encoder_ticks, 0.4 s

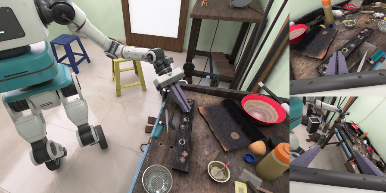R joints 31 34 -8 131 -85 89 -49, 360 -62 263, 9 86 -50, 89 15 42, 128. L joints -14 35 35 102 -130 52 -14, 481 581 42, 81 14 -57, 17 -99 0, 6. Torso joints 295. Camera 828 247 553, -66 28 -69, 42 90 -4
2400,2433,1959,3538,1082,3060,1486,128,1883,2442,2448,3204,570,2638,1890,6,295

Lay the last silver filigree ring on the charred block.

2400,2433,1959,3538,1082,3060,1486,128,1882,2442,2448,3201,571,2636,1887,28,295
